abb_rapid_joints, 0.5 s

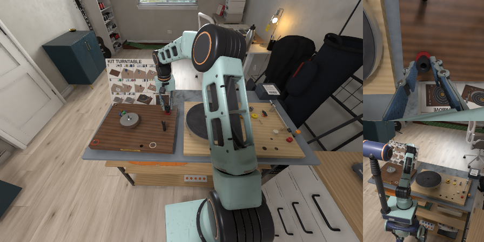R joints 2 44 24 77 -19 63 19, 605 125 104, 0 0 -100, -8 100 0, 31. Torso joints 355. Base. Camera -2 124 640, 66 -9 -74, -14 -99 0
MoveAbsJ [2.4,44.1,24.0,77.2,-18.7,62.5,19.3], vmax, fine, tool0;
g_MoveTo 30.9;
Set_torso [355.5];
Set_base [0.0,0.0,0.0];

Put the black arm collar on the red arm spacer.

MoveAbsJ [2.3,45.1,23.6,77.8,-19.0,61.0,19.5], vmax, fine, tool0;
g_MoveTo 20.9;
